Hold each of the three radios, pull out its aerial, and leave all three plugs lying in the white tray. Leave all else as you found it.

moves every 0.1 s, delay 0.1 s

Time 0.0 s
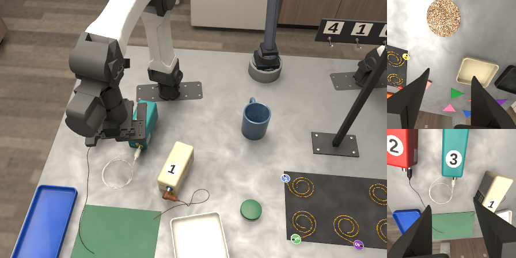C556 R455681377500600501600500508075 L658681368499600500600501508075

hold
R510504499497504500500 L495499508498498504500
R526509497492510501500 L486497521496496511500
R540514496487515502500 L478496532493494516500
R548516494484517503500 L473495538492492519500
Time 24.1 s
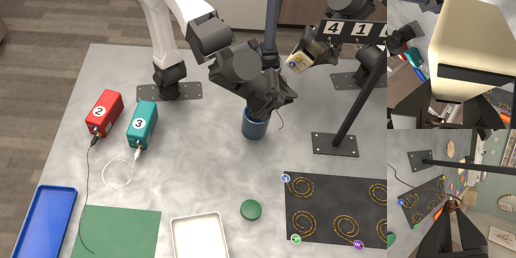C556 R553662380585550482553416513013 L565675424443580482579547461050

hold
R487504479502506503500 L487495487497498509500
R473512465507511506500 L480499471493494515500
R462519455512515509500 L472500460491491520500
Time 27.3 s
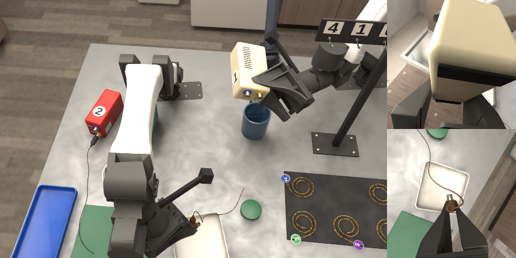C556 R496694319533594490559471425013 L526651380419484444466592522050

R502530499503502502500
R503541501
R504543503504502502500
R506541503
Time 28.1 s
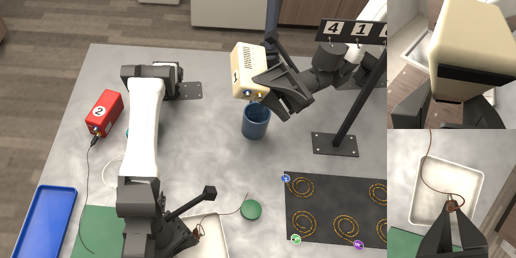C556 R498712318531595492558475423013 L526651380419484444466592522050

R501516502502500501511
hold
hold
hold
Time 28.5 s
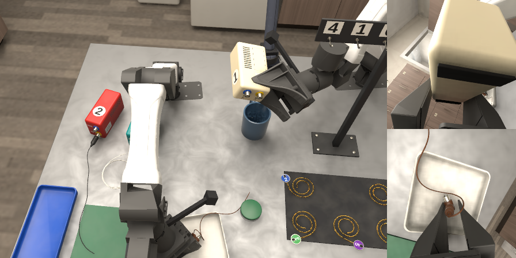C556 R498714318530595492558475423024 L526651380419484444466592522050

R502508502
R501502502
R500496502
R499489503
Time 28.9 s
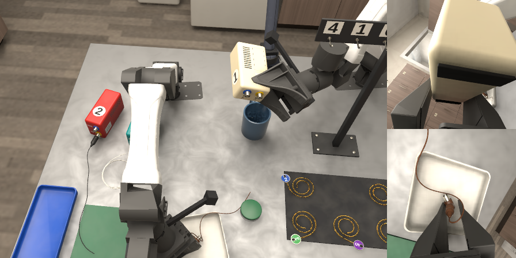C556 R498714319530595493558476422024 L526651380419484444466592522050

R498481501501500500500
R497467502
R495453505498499499500
R497444515496496495500
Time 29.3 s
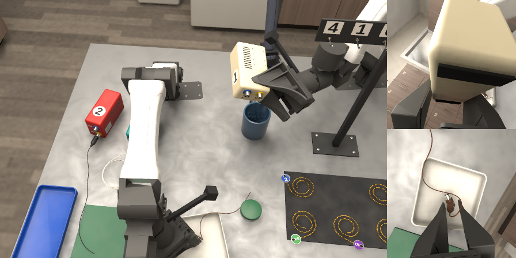C556 R497708320530595495558477422024 L526651380419484444466592522050

R500439525493494491500
R504439534490492488500
R507444544489491486500
R510451550490491485500
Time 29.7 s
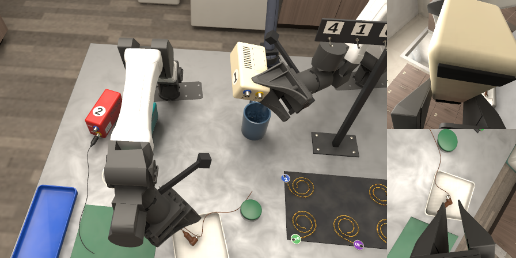C556 R498690328540591491561466428024 L526651380419484444466592522050

R511455551489491486520
R512458552488492486500
R511459552487493486538
R512461553487494486500
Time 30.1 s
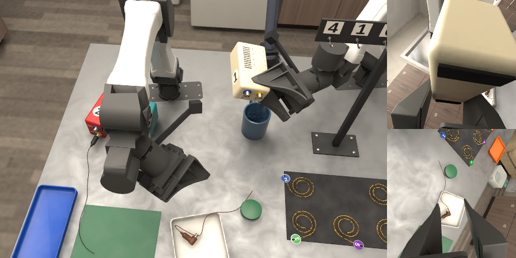C556 R502673347558580484559445441063 L526651380419484444466592522050

R512463554486494487512
R513465556485494487500 L502470501496500511500
R512467557485494487500
R513469558485494487500
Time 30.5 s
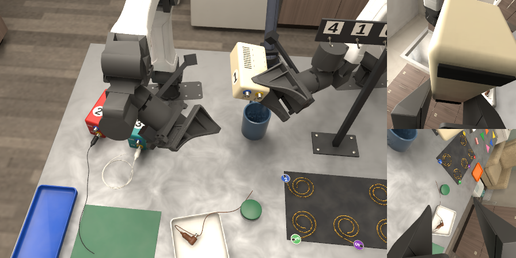C556 R506661365571567476553428456075 L526652380419484444466592522050

R514471559485494487500 L503468502
R516473560485494486500
R517475560485495486500
R518477561485495487500
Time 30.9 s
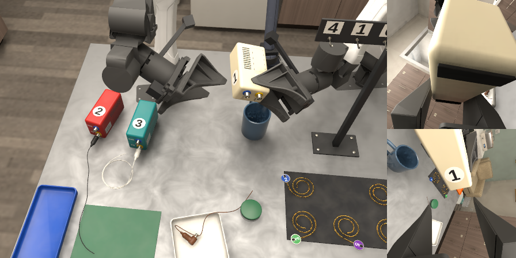C556 R510651385581550470543414474075 L526652380419484444466592522050

R517480558486495488500
R513487542490496491500
R506494522
R502499509
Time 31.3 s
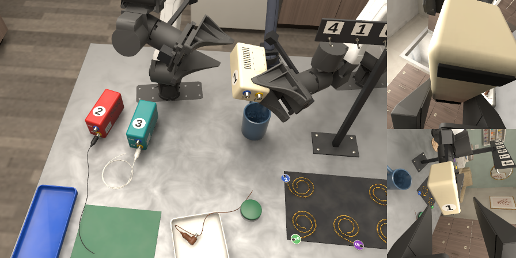C556 R515645399587536468534407488075 L526652380419484444466592522050

hold
hold
R513513501504499498500
R525524498506499497500
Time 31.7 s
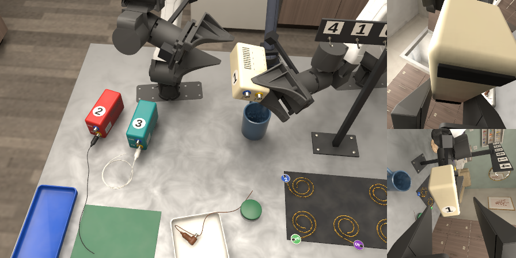C556 R516646400588536468534407487075 L526652380419484444466592522050

R537528494505499497500
R541521490
R535514490500501498500
R524508493
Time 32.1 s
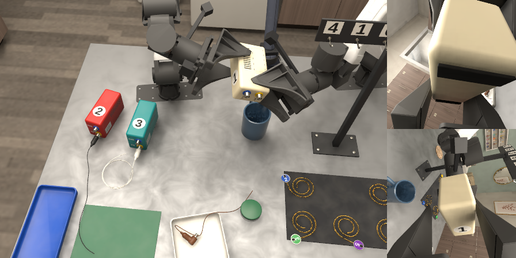C556 R528655397589536471532407483075 L526652380419484444466592522050

R514504495
R507502497500501499460
R504502498500501499460
R503503499501501500460
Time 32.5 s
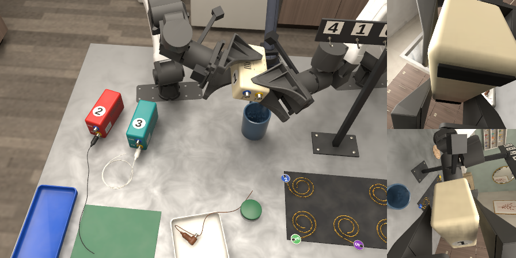C556 R531655396589534470531406485053 L525652380419484444467592522050

R502505500502501500460
R501506500503500501490
R501506500503500501490
R501506500502500501490
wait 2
R502499500500499499500 L502480501497500507500
R503494501498498498500 L501493501499500503525
R503493501497498498500 L501496501
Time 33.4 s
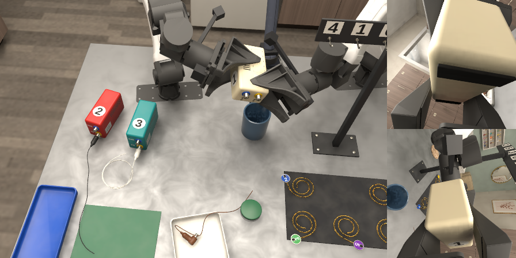C556 R531654396589533470530406485050 L525653380419485444468592523051

L501496500500500503500
hold
L502500502
L514503510
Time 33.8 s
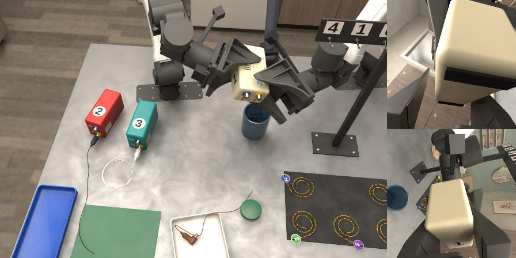C556 R532655396589534470530406485050 L526652380419483444466591522075

R501495498497499499500 L529506519
R493503493498500505500 L541507527
R483513488498501513500 L543505528499500501500
R476516483498503518500 L534509523497503499500
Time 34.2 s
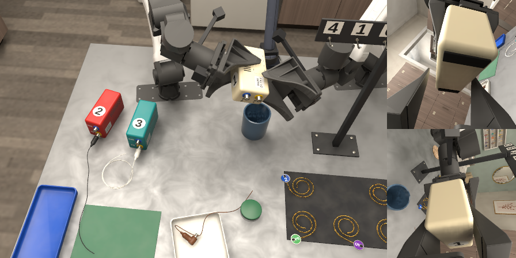C556 R531657396588536470533407484050 L533655385419485444467591523075

R471519477497505521500 L525513517496506497500
R471519477497504522500 L516518514495509495500
R472518477497503521500 L511521514495510493500
R472517477497502521500 L508515510496507495500
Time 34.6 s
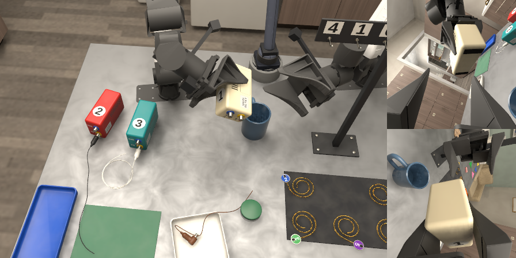C556 R521668390573561468557421479050 L542661393414488451474594523075

R471517477497502521500
R471518477498503520500
R471519476498503520500
R472520475498503521500
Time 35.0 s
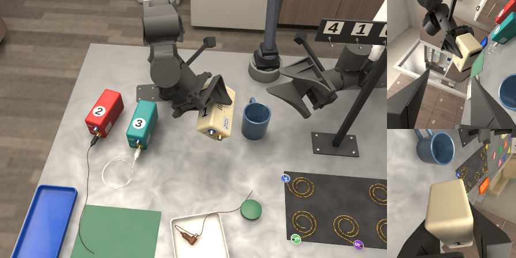C556 R510678384552579468576440475050 L543663394411489455478595522075

R472519475497503521500
R473519475497503521500
R473518473497503521500
R473519471497503521500
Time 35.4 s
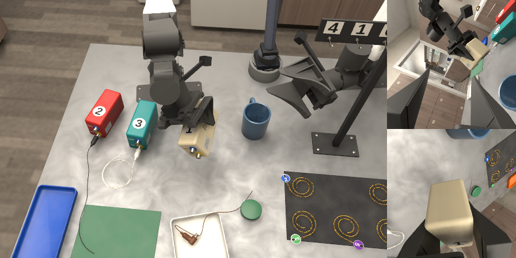C556 R499688379527591469588464470050 L543663394411489455478595522075

R473519470496503522500
R473520470496503522500
R474522471496502521500
R479527474497502518500
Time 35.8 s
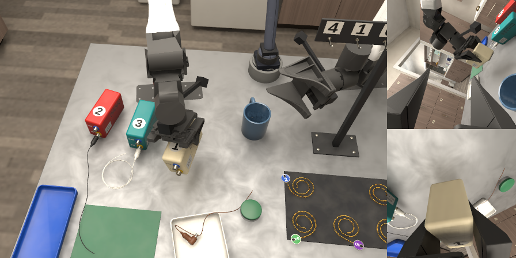C556 R489697372500595469594489467050 L543663394411489455478595522075

R484532480497501514500
R492533487498501508500
R497529491498500504500
R500523493
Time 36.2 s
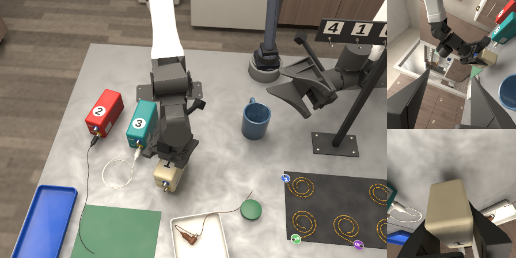C556 R484708367485594470593503465050 L543663394411489455478595522075

R501518493
hold
R500509493497500500525
hold
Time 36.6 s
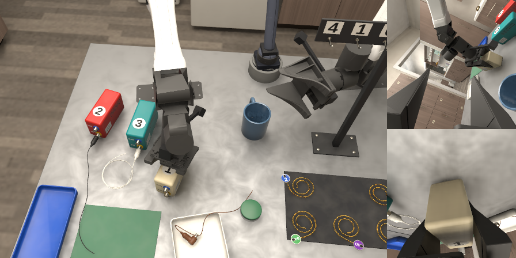C556 R484712367484594469594504465051 L543663394411489455478595522075

hold
hold
R501501500
R503488506
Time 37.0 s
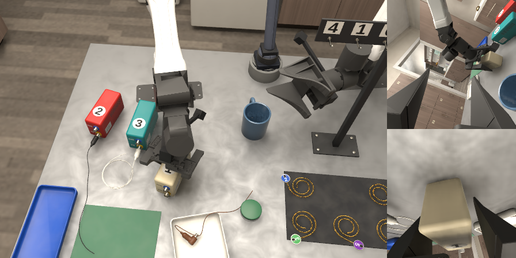C556 R484713365485593467594503465075 L543663394411489455478595522075

R504472511
R506453516500499499500
R506443516500499498500
R498445519505497495500
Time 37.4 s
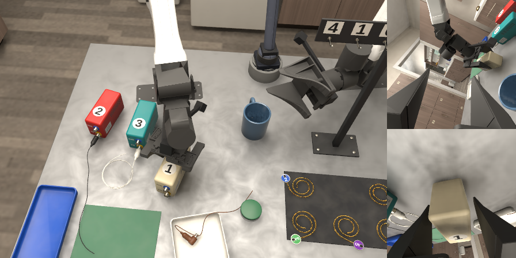C556 R485704370485594469594504465075 L543663394411489455478595522075

R487455523511495493500
R476470528517494491500
R467482531518495491500
R461492533520496492500
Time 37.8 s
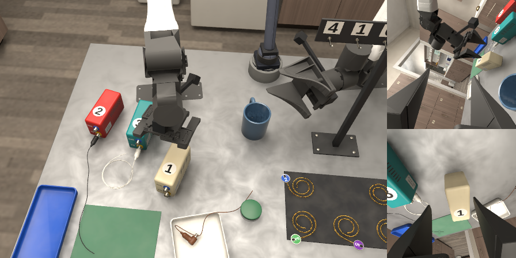C556 R480690378494598482596501471075 L543663394411489455478595522075

R459498535521495493500
R458499535521495493500
R460498533520495493500
R472497522513496495500
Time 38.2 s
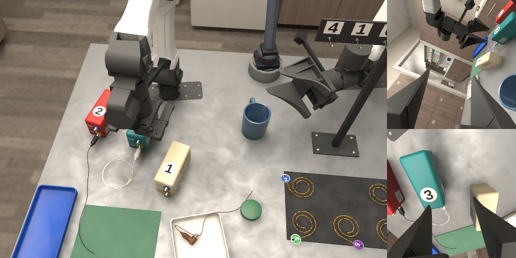C556 R466690390501600507597501476075 L543663394411489455478595522075

R485498511
R494499503502499499500
hold
R498499500
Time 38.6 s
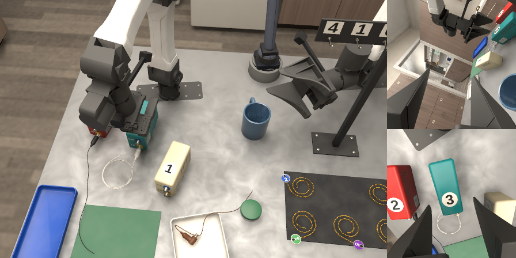C556 R461689394504599515598499478075 L543663394411489455478595522075

R498501501501500500500
R497513505503499500500
R495528510506499500500
R497542513
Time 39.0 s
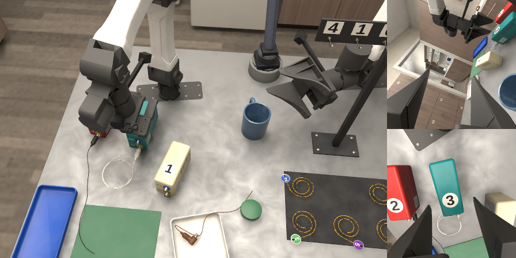C556 R460691395504599516598499479075 L543663394411489455478595522075

R499546512504499500500
R501538509
R501526507
R500515505
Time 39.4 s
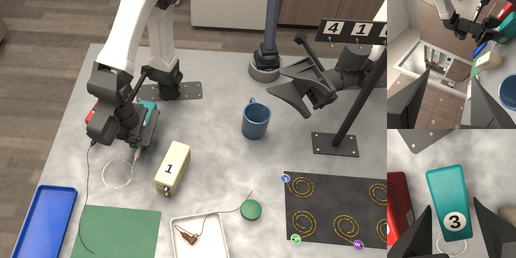C556 R460705398504598520598500480075 L543663394411489455478595522075

R499509504501500500460
R499506504502500500460
R499505503502500500460
R498505503501500500490
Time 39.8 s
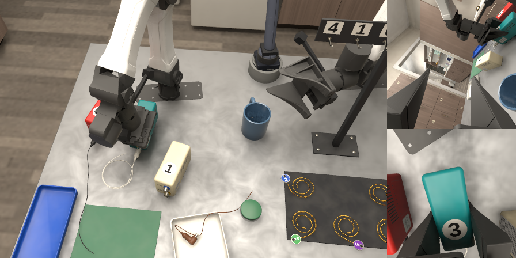C556 R460707398504598519598500479050 L543663394411489455478595522075

R498505503502500500490
R498505503502500500490
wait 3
R499489504
R502473505501500499500
R514461506498501495500
R528456504493503492500
R542461505490505488500
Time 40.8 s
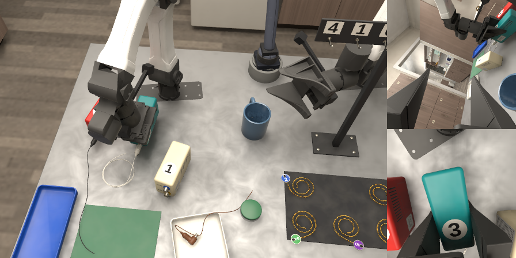C556 R462702400507598521598498479050 L543663394411489455478595522075

R552469506489506485500
R554475504489507483500
R553479503489509482500
R551481503491509481500
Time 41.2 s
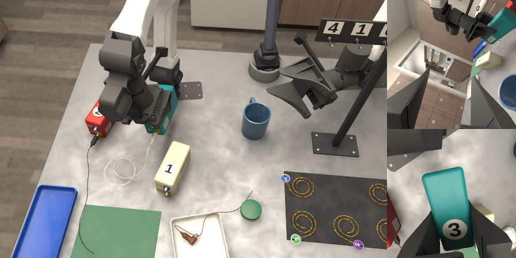C556 R478691399524597503594478474050 L543663394411489455478595522075

R549482502492509480500
R547481499492508479500
R546480497491508478500
R544478496491507478500
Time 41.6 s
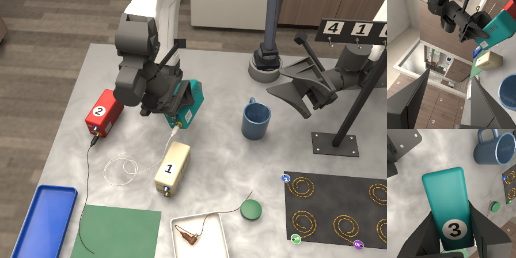C556 R493686399543590490584456468050 L543663394411489455478595522075

R542476495492506477500
R541473496493504476500
R540471496493503475500
R539469498493501474500
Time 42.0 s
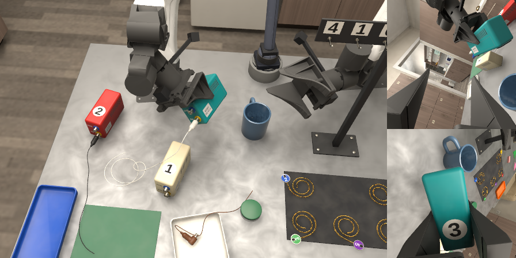C556 R506680397561577479570436467050 L543663394411489455478595522075

R538468500493500473500
R537467502494498473500
R535466504495496473500
R534466505495494473500
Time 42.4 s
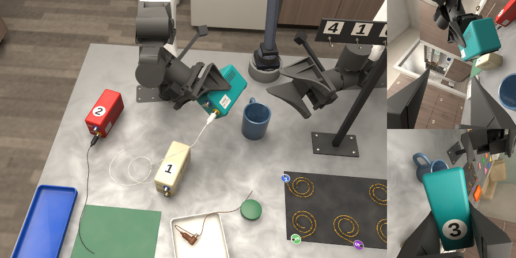C556 R516673396575560473553421470050 L543663394411489455478595522075

R533467507494492474500
R535470508493490475500
R535473508492489476500
R526479509493491482500
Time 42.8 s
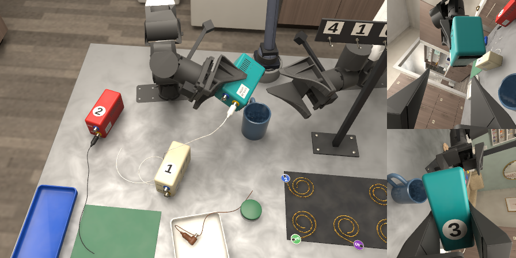C556 R528665397590535475529407476050 L543663394411489455478595522075

hold
hold
hold
hold
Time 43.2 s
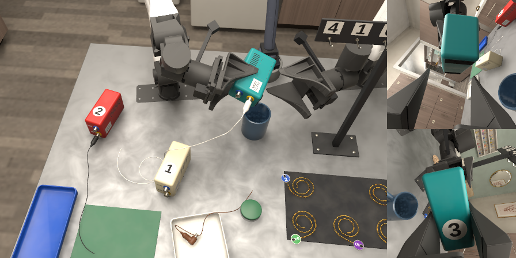C556 R532663397594526477521405479050 L543664394411489455478595522075

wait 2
L485501496502500501500
L470499490505500502500
L457496484508499504500
L455491484507499505500
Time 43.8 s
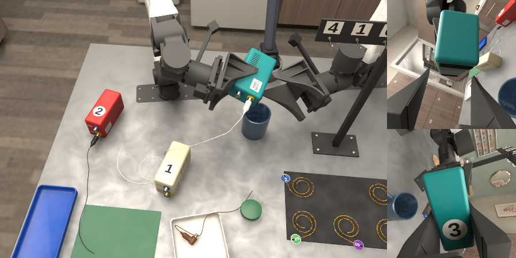C556 R532663398594526478521405479050 L535664392412490454476593526075

L463493487505499503500
L475498491
L485501494502500500500
L491503496502500500460
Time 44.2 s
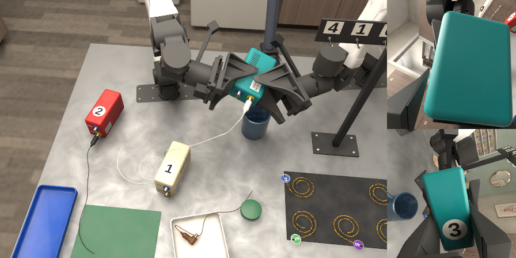C556 R532663398594526478521405479050 L526662388412489453473592529075

L494502497502500500460
L496502497502500500460
L497500498501500500490
L496500498501500500490
L496500498501500500490
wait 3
R501494504498497497500 L497488498499500504500
R501498502499499499525 L498478499498500507500
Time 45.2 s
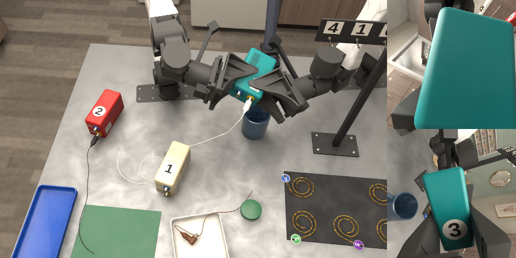C556 R532663398594526478521405479050 L526662388412489453473592530050

R501499502 L498476499497500508500
hold
hold
R498499503
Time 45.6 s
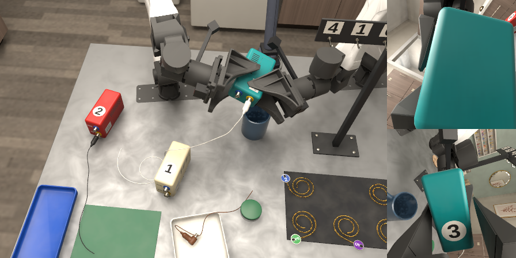C556 R532663397594526477521404480075 L525662387412489453473591530050

R485496505
R471494509
R459490510500500500500
R457487510499499500479 L500478501497501507500
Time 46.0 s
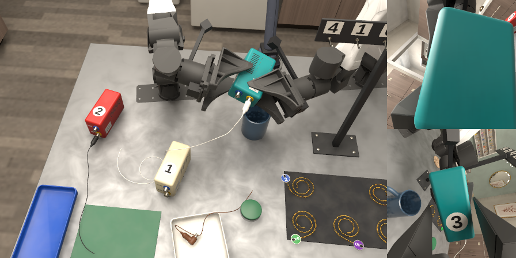C556 R524663399594527478522405479075 L525662387412489453473591530050

R464495495501498498500 L501487507494507505500
R472509476505498497463 L502498514492514503500
R477523462507498498500 L503507521490520500500
R481527461508498499500 L506511521489520499500
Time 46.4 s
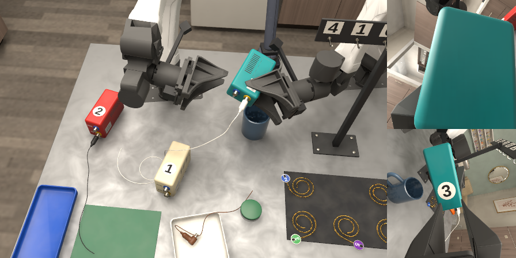C556 R514665394595526481521406475034 L525667391407491466480593530050

R487520471 L506504516491514501500
L504495509
R496505493
hold
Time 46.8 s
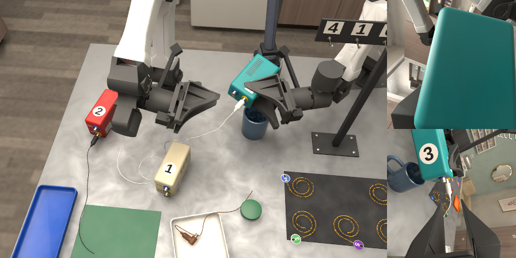C556 R511670387595526484520407470034 L526672395403494477488595528050

hold
R511506501500498504500
R524510504501497506500
R536512505500497507500
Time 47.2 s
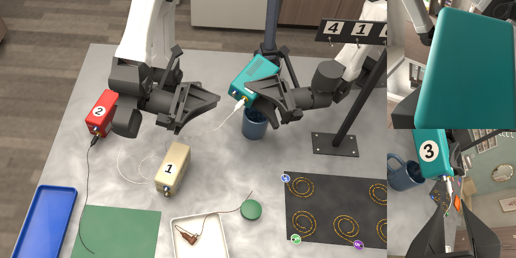C556 R512671387595528485523407470034 L526672395403494477488595528050

R539511503
R533509501
R523506500501500501500
R514504500
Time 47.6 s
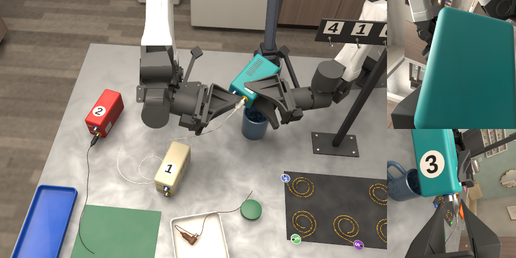C556 R525675388594533487528408471034 L526672395403494477488595528050

R508502500501500500466
hold
R503501501
hold
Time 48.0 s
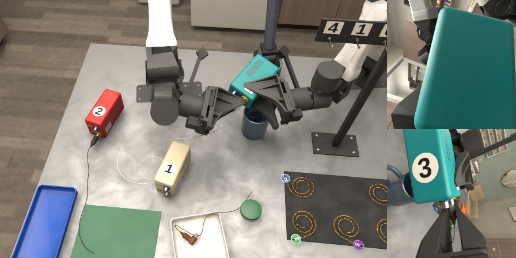C556 R527675388594532488528409470012 L526672395403495478489595529050

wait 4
R499505496498502503500 L502480507494503508500
R496507489496504505500 L502477515493507509500
R493508482494506507500 L504475520492509509500
R491510475492508508500 L505473526490512510500
R487510469490510510500 L506472533489515511500
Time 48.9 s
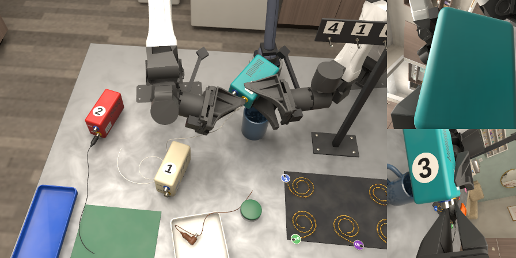C556 R526675387593533487528408471012 L525672396402494479489595528050

R484511462488512511500 L507470540488518511500
R481511456486514513500 L508468547487521512500
R478512450485516514500 L510467553486524513500
R477512449485517515500 L510467554486525513500
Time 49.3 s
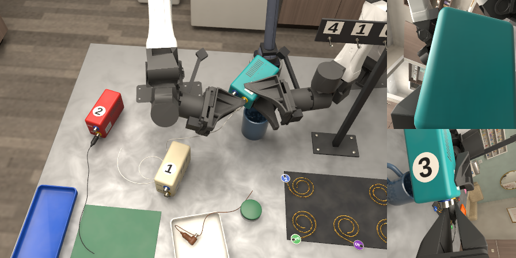C556 R526676387594533488528408472012 L525672396402494479488595528050

hold
R477512450484518515500
hold
hold
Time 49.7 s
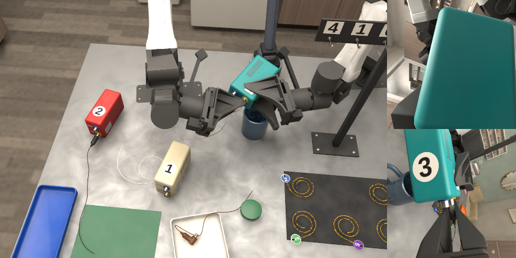C556 R526676386594533488529408472012 L525672396402494479488595528050

hold
hold
hold
hold
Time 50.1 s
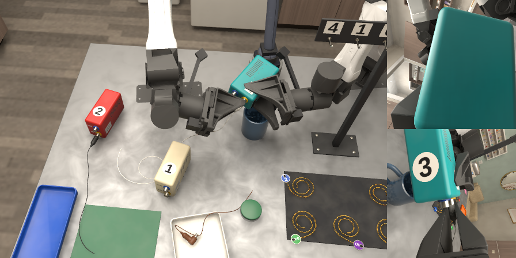C556 R526676386594533488529408472012 L525672396402494479488595528050

hold
R475513446483519516500 L511467558485527512500
R473513443482520517500 L512466562484528513500
R472514439481522518500 L513466567483530513500
R470515436480523519500 L514465571483532514500
R468515432478524520500 L516464575482534514500
R467515430478525520500 L517464578481535514500
R467515429477526521500 L517464578
L517464578
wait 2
R465516430479526520500 L515462574481534514500
